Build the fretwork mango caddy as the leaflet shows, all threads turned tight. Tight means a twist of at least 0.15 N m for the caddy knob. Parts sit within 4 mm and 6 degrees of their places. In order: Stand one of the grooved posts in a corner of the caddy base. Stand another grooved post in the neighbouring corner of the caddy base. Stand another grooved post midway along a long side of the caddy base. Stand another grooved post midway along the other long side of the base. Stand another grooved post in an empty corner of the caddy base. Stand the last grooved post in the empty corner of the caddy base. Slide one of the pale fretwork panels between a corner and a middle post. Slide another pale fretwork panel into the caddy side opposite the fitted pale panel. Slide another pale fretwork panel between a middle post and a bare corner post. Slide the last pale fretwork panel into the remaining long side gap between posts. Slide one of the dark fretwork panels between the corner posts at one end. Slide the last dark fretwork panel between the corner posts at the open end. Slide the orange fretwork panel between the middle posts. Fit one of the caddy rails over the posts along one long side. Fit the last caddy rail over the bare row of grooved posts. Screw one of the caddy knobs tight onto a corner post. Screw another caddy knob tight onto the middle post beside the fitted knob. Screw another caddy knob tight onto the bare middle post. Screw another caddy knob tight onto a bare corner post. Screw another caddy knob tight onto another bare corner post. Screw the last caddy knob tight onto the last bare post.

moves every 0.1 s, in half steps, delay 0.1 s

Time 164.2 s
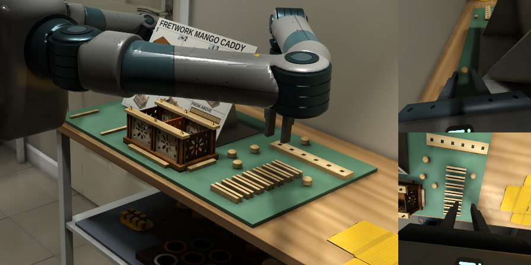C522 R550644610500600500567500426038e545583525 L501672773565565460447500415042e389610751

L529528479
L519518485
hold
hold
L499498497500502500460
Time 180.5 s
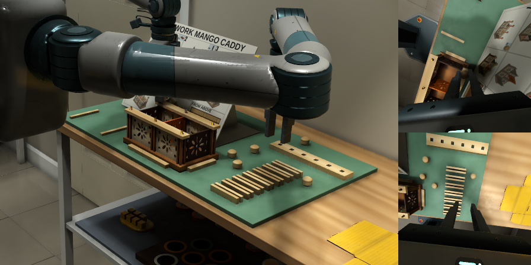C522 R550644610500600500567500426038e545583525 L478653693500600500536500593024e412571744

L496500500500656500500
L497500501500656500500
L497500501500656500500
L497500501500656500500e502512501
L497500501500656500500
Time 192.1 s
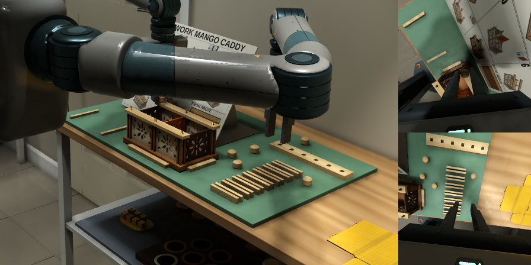C522 R550644610500600500567500426038e545583525 L478653693500600500590500543031e411573744

hold
hold
hold
L498498499500498500500
L498498499500482500500
L498498499500468500500
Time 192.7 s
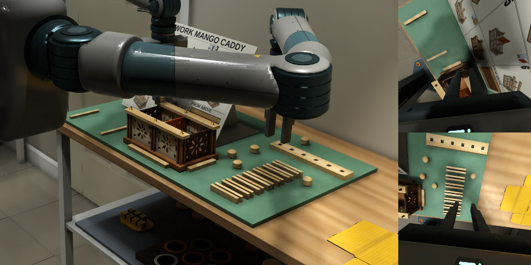C522 R550644610500600500567500426038e545583525 L478653693500600500590500544024e411574744

L497502501501470498500
L497506501501482498500
L497506501500508500500
L497506501500532500500
L497506501500564500500e499506502
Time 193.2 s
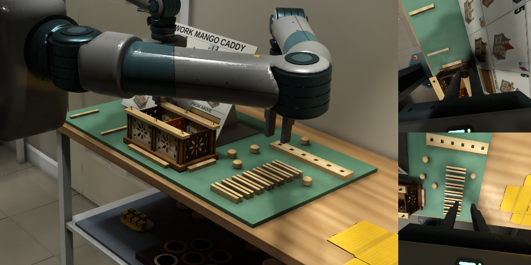C522 R550644610500600500567500426038e545583525 L478653693500600501583500556024e411574744

L497506501500592500500
L496506500500614500500
L496506500500624500500
L496506500500626500500e499510502
L497506501500628500500
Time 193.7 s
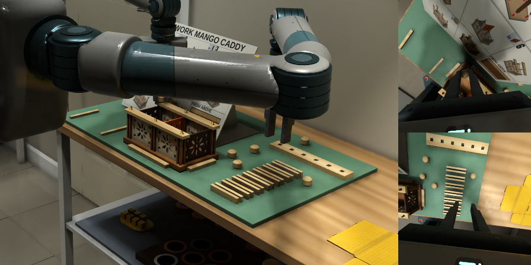C522 R550644610500600500567500426038e545583525 L478653693500600501600500501024e411575744

L497506501500628500500
L498506499500630500500
L496504498500634500500e502514501
L496504498500640500500
L496502498499646502500e499506502
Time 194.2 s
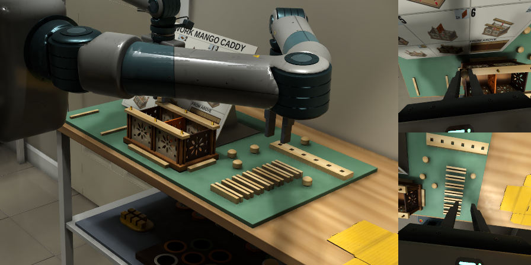C522 R550644610500600500567500426038e545583525 L478653693500600501566501425024e411576744

L498502499499648502500
L498500499499650502500
L496500498500642500500
L496500498498606499500e500504500
hold
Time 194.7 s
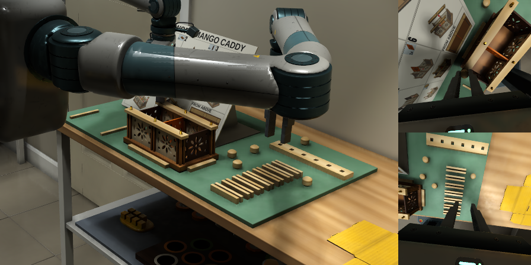C522 R550644610500600500567500426038e545583525 L478654693500600501476501403024e411577745

L496498498500528500500
hold
L498498499500504500500
hold
hold
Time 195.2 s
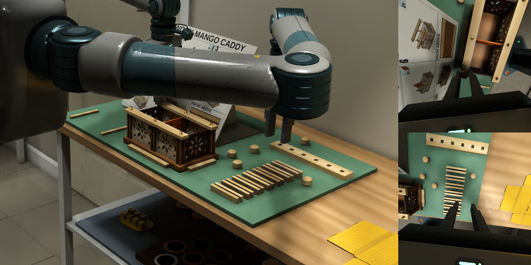C522 R550644610500600500567500426038e545583525 L478654693500600501451500413024e411577744

L498498499500500500512
hold
hold
hold
R499500502500494500503 L496496500500498500500
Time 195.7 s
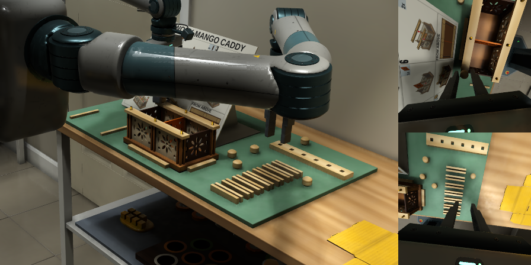C522 R550644610500600500567500426038e545583525 L478654693500600500451500413036e412577744

R510510507500464500500 L495476502498484499500
R526524516500432500500 L494450503498462499500
R544542528500404500500 L488418510501428498500
R560558536500392500500 L478398520501396498500
R571572542501386498500e516524551 L458396537500374500500e443430513
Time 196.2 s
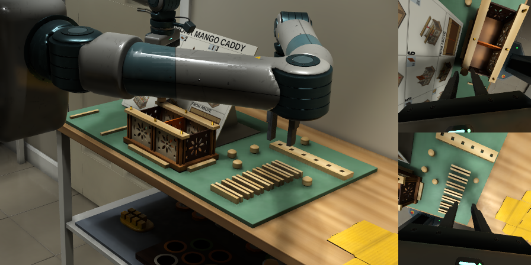C522 R554648612500600500585500447041e546585527 L478648693500600500466500406036e410573745

R576578544501384498500 L440404554500364500500e419432521
R573580541501384498500 L422426572500362500500e397446527
R565578539501384498500 L409450583500360500500e382464531
R552570530501384498500 L401478590500360500500e375484531
R536556521502390496500 L400498592500358500500e371498530
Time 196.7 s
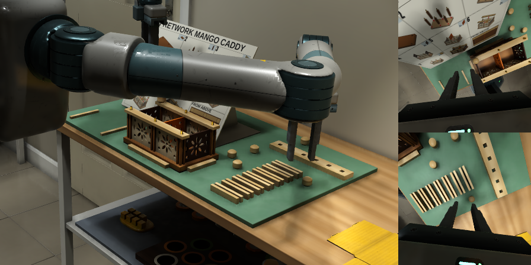C522 R569664620499600500596501529041e549591539 L465630706501600500559500419036e389561750

R519536512502418496500 L400518592500360500500e374508524
L403532589500360500500e379518520
L409548583499360502500e390528517
R500500500500492500500 L421558574497358501500e406532511
L440560554500358500500e433528508
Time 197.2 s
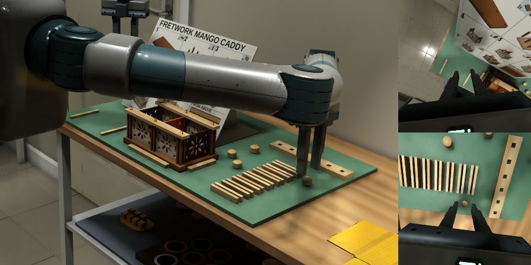C522 R573670622500600500575500566041e549593541 L448634722500600500600500492036e369563754

L459556535500366500500e457522504
L477538517500402500500e483516502
hold
L496506503500476500500
hold
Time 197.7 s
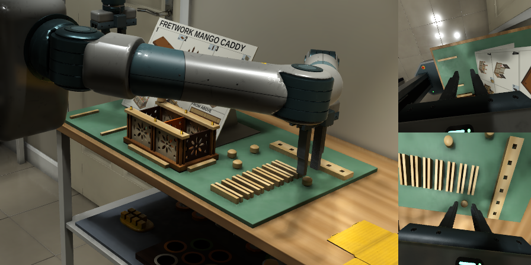C522 R573670623500600500574500568041e549593541 L440644729500600500576500565036e359567755

L498500499
hold
hold
R496518498
R497536496
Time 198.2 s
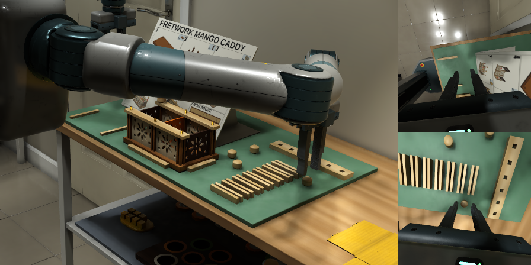C522 R573671623500600500574500568041e549593541 L440644729500600500574500567036e359567755

R497546496
R499544497
R498530499
hold
hold
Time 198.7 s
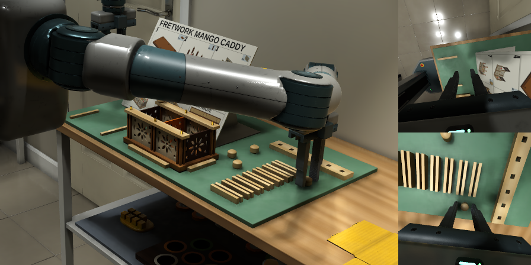C522 R573678622500600500574500567041e549596541 L440644729500600500574500567036e359567755

R498498499500500500460
hold
hold
hold
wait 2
R498474499
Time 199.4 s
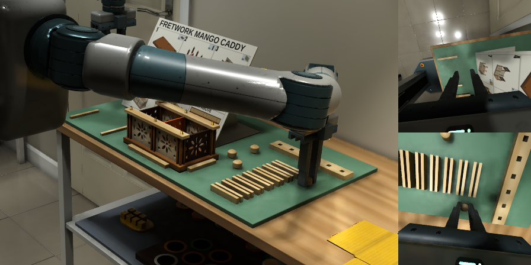C522 R573679622500600500574500568024e549596542 L440644729500600500574500567036e359567755

R496450500501496498500
R484420510501470498500
R465406520500440500500
R440404536498416499500
R419410550497404501500
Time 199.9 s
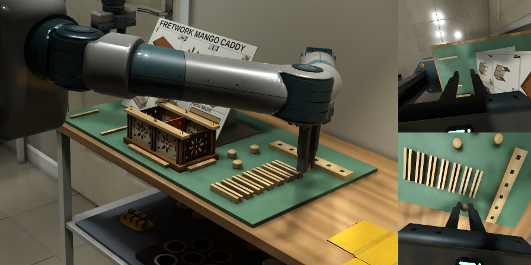C522 R569665625500600500555499583024e549591542 L440644729500600500574500567036e359567755

R404422562498398499500e511466553
R395434567499396502500
R389444570499396502500
R386452571499396502500
R382460574499398502500
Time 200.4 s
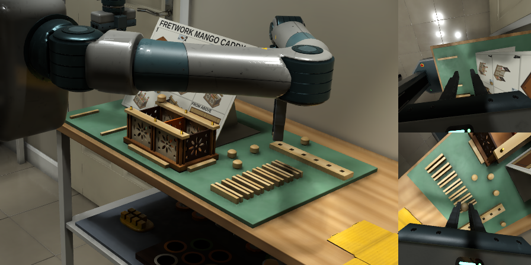C522 R551653637501600500496500600024e551586550 L440644729500600500574500567036e359567755

R381464575500398500500
R381468575500396500500e498480598
R379472574500396500500
R379478574499396502500
R379480576501396503500
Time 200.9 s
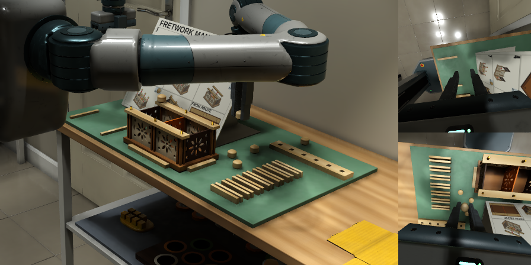C522 R529647652501600499432501573024e551583568 L440644730500600500574500567036e359567755

R379486576501396503500
R379492574502396501500
R383502572500398500500
R392510568500398500500e465508613
R413522554500398500500e469514590
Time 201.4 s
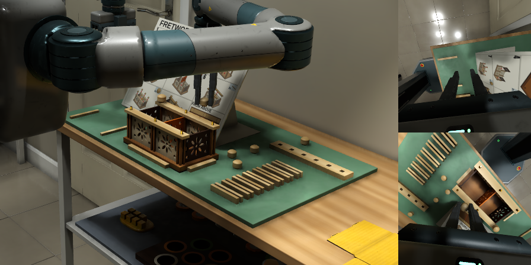C522 R506646667501600499401501512024e547582591 L440644730500600500574500567036e359567755

R437528539502402501500e476518562 Le504496500
R462526521502428501500
R482512509502458501500
hold
hold
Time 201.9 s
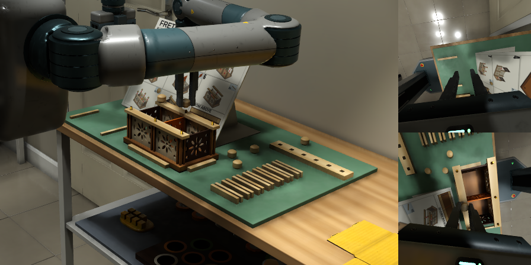C522 R496650674500600500408500462024e543584603 L440644730500600500574500567036e359567755

hold
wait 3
R502498496
R503498495
hold
hold
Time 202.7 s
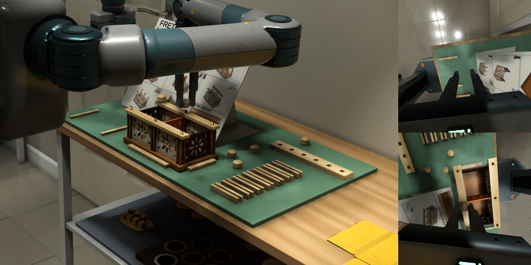C522 R496650674500600500408500460024e543584603 L440644730500600500574500567036e359567755

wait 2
R501506498
R502512496
R502520496
R502520496500506500500
R501516498500546500500
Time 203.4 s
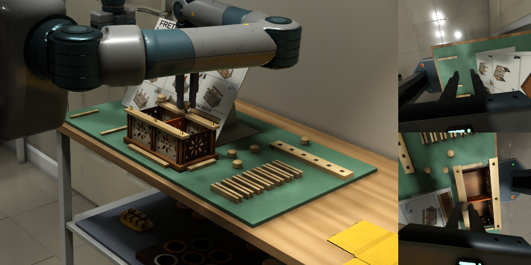C522 R496651673500600500408500460024e543585603 L440644730500600500574500567036e359567755

R501508498500590500500
R499502497500626500500
R499502497500644500500
R499502497500650500500e502500501
R499502497500652500500
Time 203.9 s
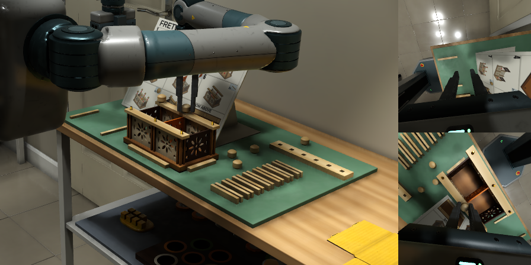C522 R496653673500600500403500525024e543587603 L440644730500600500574500567036e359567755

R499502497500654500500
R499502497500654500500
R501502498500654500500
R502502496500654500500
R502502496500654500500e502500501
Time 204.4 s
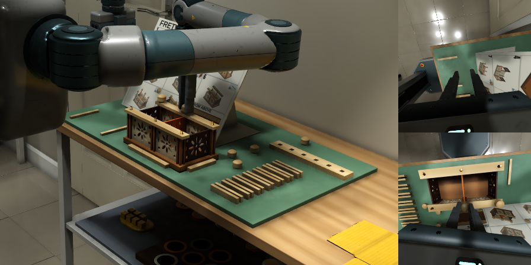C522 R496653673500600500461500592024e543587603 L440644730500600500574500567036e359567755

R500502496498654499500
R500500496498654499500
R499500497498654499500
R499500497500654500500
R499500497500654500500e501500503
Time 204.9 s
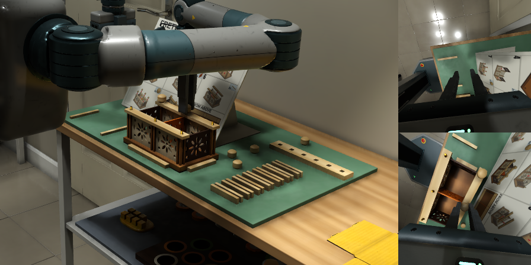C522 R496653674500600500559500580024e543587603 L440644730500600500574500567036e359567755

R500500496500654500500
R500500496500654500500
R499500497498654499500
R499500497498654499500
R499500497498654499500e500498504
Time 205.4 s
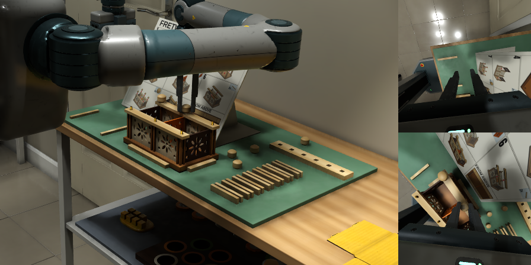C522 R496653673500600500599500490024e543587602 L440644730500600500574500567036e359566755

R499500497500654500500
R500500496500654500500
R500500496500654500500
R499500497498652499500e498498504 Le504504500
R499500497498652499500
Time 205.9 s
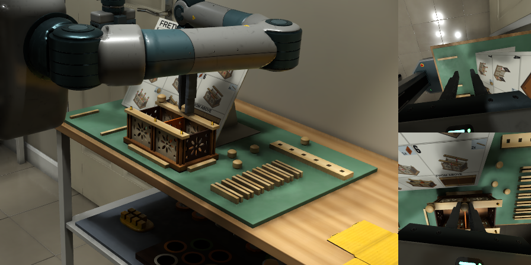C522 R496653673500600500532500405024e543586602 L440644730500600500574500567036e359566755

R499500497498652499500
R499500497498646499500
R500500496498608499500
hold
R499500497500528500500
